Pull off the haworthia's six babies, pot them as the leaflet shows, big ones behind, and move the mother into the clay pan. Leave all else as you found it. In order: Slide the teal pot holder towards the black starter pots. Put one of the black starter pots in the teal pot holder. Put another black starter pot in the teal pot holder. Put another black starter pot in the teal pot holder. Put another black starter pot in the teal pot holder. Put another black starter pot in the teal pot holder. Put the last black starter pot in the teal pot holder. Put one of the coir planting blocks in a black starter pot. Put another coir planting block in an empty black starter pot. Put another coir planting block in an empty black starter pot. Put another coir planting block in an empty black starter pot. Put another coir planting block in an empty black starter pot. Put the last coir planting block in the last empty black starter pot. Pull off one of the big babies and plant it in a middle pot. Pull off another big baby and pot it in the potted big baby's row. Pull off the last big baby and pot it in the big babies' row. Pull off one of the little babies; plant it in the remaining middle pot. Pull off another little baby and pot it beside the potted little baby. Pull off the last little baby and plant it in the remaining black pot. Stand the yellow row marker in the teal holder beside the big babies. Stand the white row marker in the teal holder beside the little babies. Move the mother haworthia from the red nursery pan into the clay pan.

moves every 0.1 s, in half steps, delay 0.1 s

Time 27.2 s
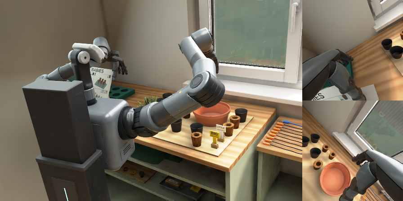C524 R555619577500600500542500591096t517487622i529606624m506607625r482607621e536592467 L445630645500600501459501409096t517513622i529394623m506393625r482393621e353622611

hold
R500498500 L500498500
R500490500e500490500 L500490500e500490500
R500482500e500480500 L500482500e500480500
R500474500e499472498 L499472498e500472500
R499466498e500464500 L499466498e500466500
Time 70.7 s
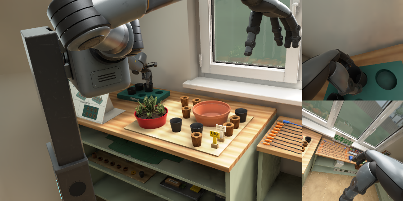C524 R570555436500600500590500544096t517487622i529606623m506607625r482607621e468521388 L482667700499600500486500401049t517490624i526425624m506424625r487458557e426564625

hold
hold
hold
hold
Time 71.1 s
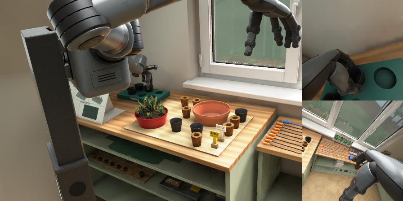C524 R570555436500600500590500544096t517487622i529606623m506607625r482607621e468521388 L482669700499600500486500401049t517490624i526425624m506424625r487458557e428566624

L500502500t500494500i500502500m500503500
L500504500t500499500i500501500m500501500
Lt500501500i500499500m500499500
Lt500502500i500498500m500498500
Lt500502500i500497500m500498500
L500496500t500502500i500497500m500497500
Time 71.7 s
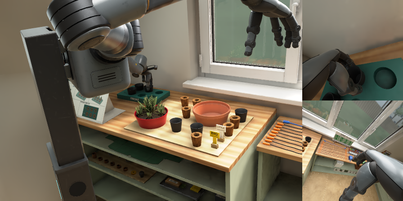C524 R570555435500600500590500544096t517487622i529606623m506607625r482607621e468521388 L482670700499600500486500401053t517493624i526423625m506422625r487458557e428567624

L500480500499502498500t500507500i501489500m500489500r500501504
L499462498t500511500i501485500m500484500r500501505
L503452489500500500500t500514500i502483500m500482500r500501505
L509450474t500508500r500501505e482450508
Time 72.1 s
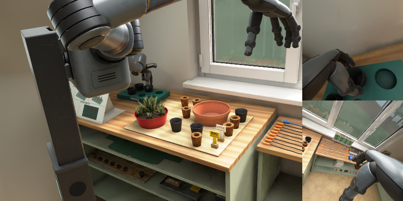C524 R570555436500600500590500544096t517487622i529606623m506607625r482607621e468521388 L482666699500600500485500401070t517499624i527412625m506412625r487459560e425563625

L516450451500506500500t500502500r500501505
L522448430500514500500m500499499
L528450416498520501500i500499500
L533454412498524501500
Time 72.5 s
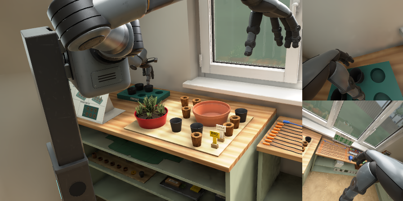C524 R570555436500600500590500544096t517487622i529606623m506607625r482607621e468522388 L486653687500600501479501402088t517506624i528402625m506401625r487460566e417549626

L538460410498528501500
L542466409498530501500
L545470410497532499500
L549472409497536499500
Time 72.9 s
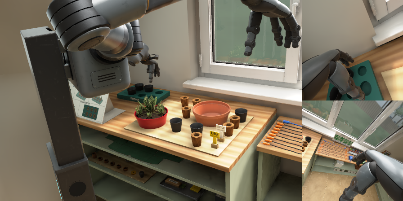C524 R569555435500600500590500544096t517487622i529606623m506607625r482607621e468522388 L493645669500600501461501408088t517506624i528401625m506401624r487460567e413544625

L549474409498536501500
L547476411498536501500
L547478411497536499500e509492501
L547480411497536499500e511494503
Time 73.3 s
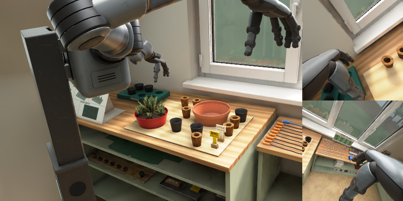C524 R570555436500600500590500544096t517487622i529606623m506607625r482607621e468522388 L504639650500600500438500422088t517506624i528401625m506401624r487460567e412542625

L547482410500536500500e516502503
L542486409500536500500
L537492406498536501500
L534500401498536501500
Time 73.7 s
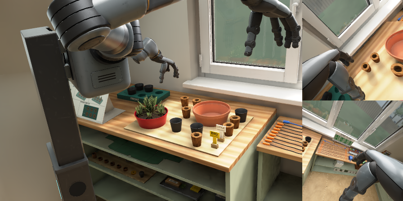C524 R570555436500600500590500544096t517487622i529606623m506607625r482607621e468522388 L514635630500600500419500442088t517506624i528401625m506401624r487460567e416542625

L527506399500534500500
L518514398499532498500
L506526400499528498500e524528503
L498534402500524500500
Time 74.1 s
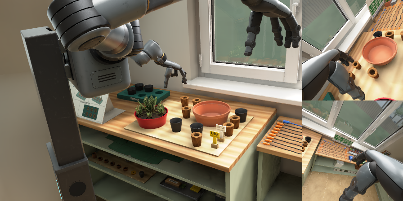C524 R570555436500600500590500544096t517487622i529606623m506607625r482607621e468522388 L520637607500600500406500465088t517506624i528401625m506401624r487460567e421547626

L490542404498518501500
L483550407498512501500
L483552413500506500500
L483550421
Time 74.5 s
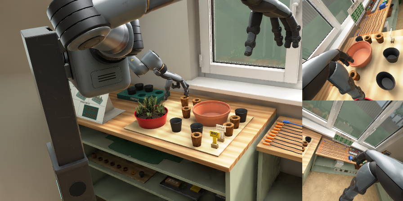C524 R570555436500600500590500544096t517487622i529606623m506607625r482607621e468521388 L518646586500600500402500479088t517506624i528401625m506401624r487460567e426557626

L487544441
L492536463
L495522483
Le504500501
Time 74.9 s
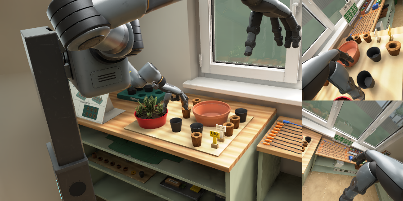C524 R570555435500600500590500544096t517487622i529606623m506607625r482607621e468521388 L515656572500600500402500479088t517506624i528401625m506401624r487460567e430570623

hold
hold
L502510499t500497500i500503500m500503500
L503522497t500495500i500505500m500505500
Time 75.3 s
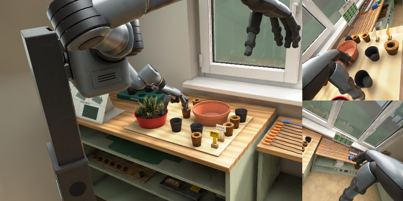C524 R570555436500600500590500544096t517487622i529606623m506607625r482607621e468521388 L515656572500600500402500479088t517506624i528401625m506401624r487460567e431570623

L503532497m500506500
L502538499t500496500i500504500m500505500
L502540499t500496500i500505500m500505500
L500538500t500496500m500505500
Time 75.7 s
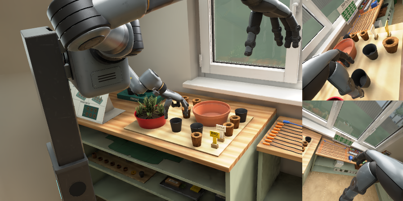C524 R570555435500600500590500544096t517487622i529606623m506607625r482607621e468521388 L516663571500600500402500479077t517501624i528406625m506407624r487460567e432574621

L500530500t500496500i500505500m500505500
L500520500t500496500i500505500m500505500
L500510500t500496500i500505500m500505500
Lt500496500i500505500m500505500
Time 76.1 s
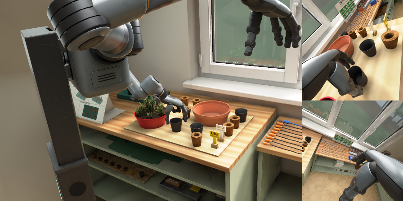C524 R570555436500600500590500544096t517487622i529606623m506607625r482607621e468521388 L516670571500600500402500479065t517495624i527413625m506414624r487460567e433579620

Lt500496500i500505500m500505500
Lt500496500i500505500m500505500
Lt500496500i500505500m500505500
Lt499496500i500505500m500505500
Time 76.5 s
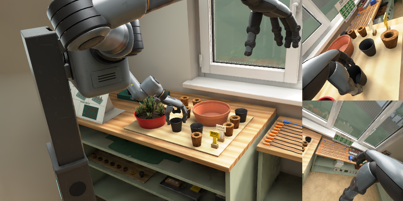C524 R570555436500600500590500544096t517487622i529606623m506607625r482607621e468521388 L516670571500600500402500479055t517491624i527419625m506420624r487460567e433579619

Lt499501500i500505500m500499500
Lt499500500i500501500m500501500
Lt501495500i500501500m500502500
L500496500t501490499i500502499m500504499r500500497
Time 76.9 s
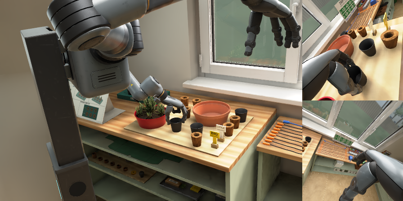C524 R570555436500600500590500544096t517487622i529606623m506607625r482607621e468521388 L516670571500600500402500479053t516492624i526423625m506421625r487460567e433579620

L500482500t501487499i500504499m500505499e504484507
L500464500t501489500r500500497
L500448500t501489500i499507500m500507499r500500497
L501438502r500500497
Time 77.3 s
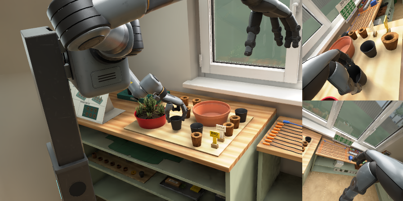C524 R570555436500600500590500544096t517487622i529606623m506607625r482607621e468521388 L516666571500600500402500479050t517488624i526422624m506422624r487460564e433576621

L503430510500502500500t501490499r500500497
L504424518501504502500
L506414525499504503500t501489499i500505499r500499497e489428518
L508406531497506505500e486414517
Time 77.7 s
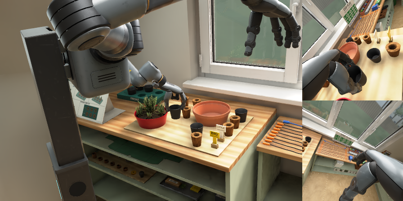C524 R570555435500600500590500544096t517487622i529606623m506607625r482607621e468521388 L516651573500600500402500481049t517489624i526424625m506423625r487460560e430566624

L508410539497508505500e480414510
L508420550498508507500r500499498
L504442570496510508500
L501462588494512508500
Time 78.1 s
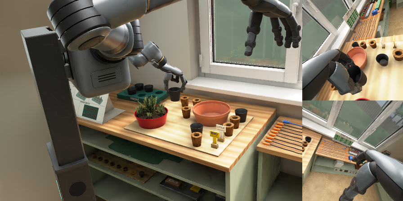C524 R570555435500600500590500544096t517487622i529606623m506607625r482607621e468521388 L518632582496600498401496486049t517489624i526424625m506423625r487459558e426548627

L498482599497512509500
L497500604497510509500
L495512602496510508500
L492518601498510507500
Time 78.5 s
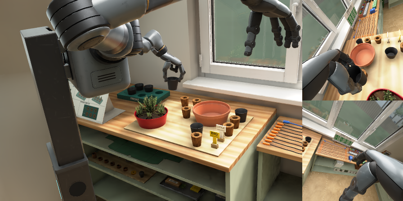C524 R569555436500600500590500544096t517487622i529606623m506607625r482607621e468521388 L517627603489599496401489495049t517489624i526424625m506423625r487458556e420537626

L492524599
L492528599502504499500
L489532596501502496500
L485532597502500493500e511508503
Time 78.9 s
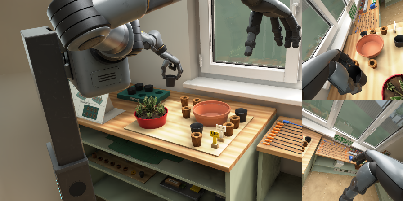C524 R570555435500600500590500544096t517487622i529606623m506607625r482607621e468521388 L516632625486599496401486500049t517489624i526424625m506423625r487458556e420536626

L483532598504500492500e511510503
L480532597503498491500e511514503
L473534593503496491500
L467532593505496490500
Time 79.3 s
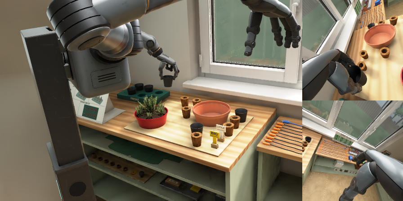C524 R570555436500600500590500544096t517487622i529606623m506607625r482607621e468522388 L512640647492600497400492500049t517489624i526424625m506423625r487458556e423539626

L457532589504498492500
L449532583503500495500
L440532574503500495500
L428530565
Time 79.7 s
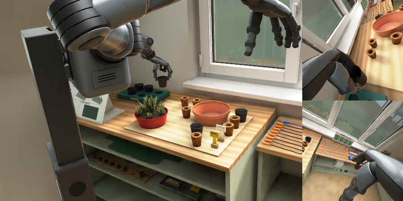C524 R570555436500600500590500544096t517487622i529606623m506607625r482607621e468522388 L502648668498600499400498498049t517489624i526424625m506423625r487458556e421548626

L416526552501502497500
L410524539
L410524535
L417524531e472530492
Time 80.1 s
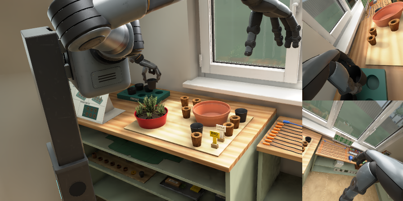C524 R570555436500600500590500544096t517487622i529606623m506607625r482607621e468522388 L485653678500600500400500498049t517489624i526424625m506423625r487458556e417553626

L436526523e476534491
L458524513e487530494
L482514508
L494504502
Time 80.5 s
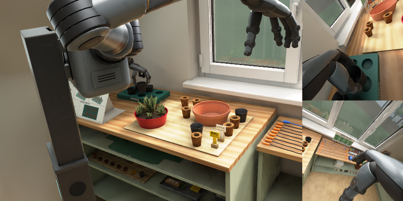C524 R569555436500600500590500544096t517487622i529606623m506607625r482607621e468522388 L471658684500600499400500498049t517489624i526424625m506423625r487458556e413559624

hold
hold
hold
hold
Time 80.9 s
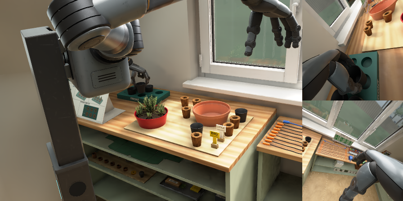C524 R570555435500600500590500544096t517487622i529606623m506607625r482607621e468521388 L470659684500600500400500498049t517489624i526424625m506423625r487458556e412560624

L498510501
L496520499
L497528499
L497530499
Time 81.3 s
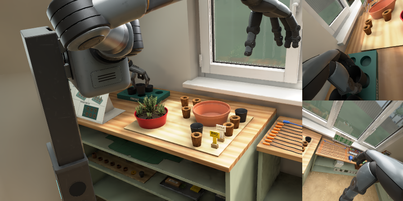C524 R570555436500600500590500544096t517487622i529606623m506607625r482607621e468521388 L470662684500600499400500498049t517489624i526424625m506423625r487458556e413561624

L498530501
L500528500
L502522499
L500514500
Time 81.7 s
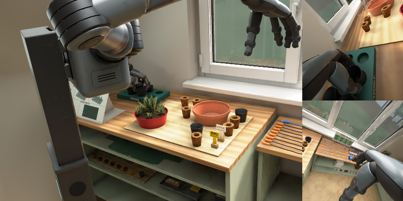C524 R570555436500600500590500544096t517487622i529606623m506607625r482607621e468521388 L470668684500600499400500498049t517489624i526424625m506423625r487458556e416567623

L500506500
hold
L500500500
hold
Lt500491499i500503500m500504499r500499500
L500502500t500497500i500501500m500501500
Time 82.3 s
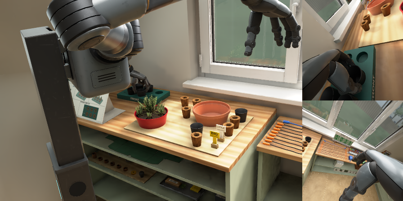C524 R570555436500600500590500544096t517487622i529606623m506607625r482607621e468521388 L470670684500600499400500498049t517489624i526424625m506423625r487458556e417569622

Lt500501500i500499500m500499500r500501500
L500502500t500501500i500499500m500499500r500501500
Lt500502500i500498500m500498500
Lt500502500i500498500m500498500
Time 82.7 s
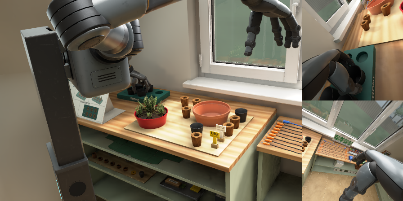C524 R570555435500600500590500544096t517487622i529606623m506607625r482607621e468521388 L470670684500600499400500498052t517491624i526422625m506421625r487458556e417569622

L500496500t500505500i501493500m500493500r500500502
L500478500t500510500i501488500m500488500r500501505
L499460498t500514500i502484500m500484500r500501507
L504454486500502500500i501486500m500486500
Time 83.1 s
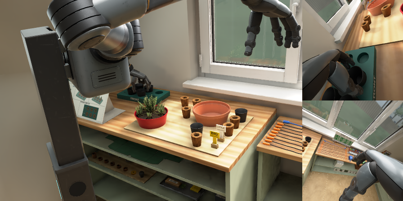C524 R570555436500600500590500544096t517487622i529606623m506607625r482607621e468521388 L470667684500600500400500498069t517498624i527412625m506412625r487459560e416568623

L513454469t500505500r500500505
L527452445500506500500
L535452426500508500500t500499500
L540454414500510500500r500500501
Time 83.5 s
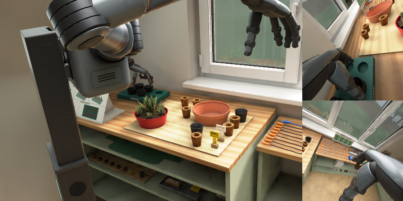C524 R569555436500600500590500544096t517487622i529606623m506607625r482607621e468521388 L474657675500600500400500501089t517506624i528401625m506401625r487460566e409556623

L542458409498514501500
L548462407499516503500
L552470408499518503500
L557478408501518502500
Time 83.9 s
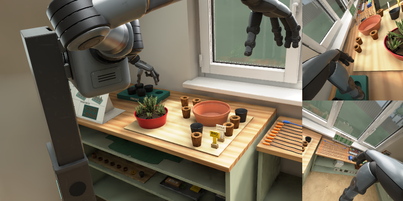C524 R570555435500600500590500544096t517487622i529606623m506607625r482607621e468521388 L484648655499600501401498512088t517505624i528401625m506401625r487460566e405543623

L559486410501518502500
L562492411500518500500
L564498410500518500500
L566502412500518500500
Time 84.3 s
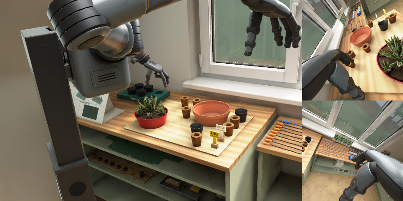C524 R570555436500600500590500544096t517487622i529606623m506607625r482607621e468521388 L497645635498600501403497525088t517505624i528401625m506401625r487460566e407541623

L567506414500516500500
L567508414500514500500
L565508414500512500500
L560508412499510498500e541546504
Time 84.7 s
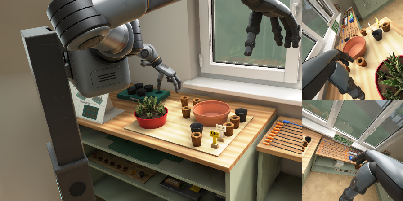C524 R570555436500600500590500544096t517487622i529606623m506607625r482607621e468521388 L512646616497600502407497537088t517505624i528401625m506401625r487460566e414550625

L557510410499508496500
L554510407499506496500
L549510404499506498500
L544510402499506498500
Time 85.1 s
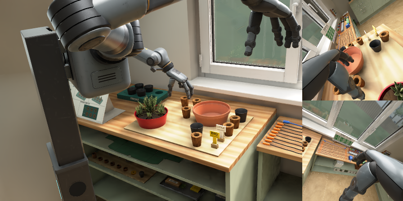C524 R570555436500600500590500544096t517487622i529606623m506607625r482607621e468522388 L525648595499600501409498542088t517505624i528401625m506401625r487460566e423562625

L539510399499506496500
L532512397499508498500
L528512397499508498500
L525514400499506498500
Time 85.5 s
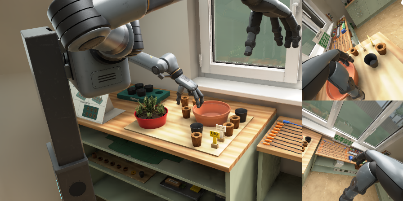C524 R570555436500600500590500544096t517487622i529606623m506607625r482607621e468522388 L533651573500600501412499547088t517505624i528401625m506401625r487460566e433576621

L523520407500506500500
L517522427
L510520453499502498500
L503514478
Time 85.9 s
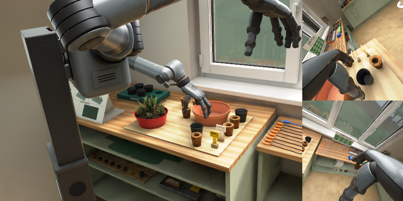C524 R570555435500600500590500544096t517487622i529606623m506607625r482607621e468522388 L538655555500600501413499550088t517505624i528401625m506401625r487460566e442587614

hold
hold
hold
L500512500t500498500i500502500m500502500
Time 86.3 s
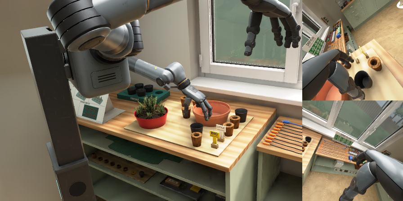C524 R570555436500600500590500544096t517487622i529606623m506607625r482607621e468522388 L538656553500600500413500550088t517505624i528401625m506401625r487460566e443589612

L500524500t500496500i500504500m500504500
L500534500t500496500i500504500m500504500
L501538502t500496500i500504500m500504500
L500538500498500501500t500496500i500504500m500505500
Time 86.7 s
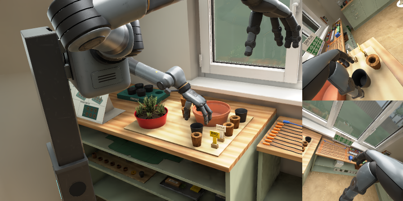C524 R570555435500600500590500544096t517487622i529606623m506607625r482607621e468522388 L538662553500600500413500550080t517501624i528405625m506404625r487460566e443591610

L500538500t500496500i500504500
L500530500t500496500i500504500m500505500
L500520500t500497500i500504500m500505500
L500510500t500497500i500504500m500505500
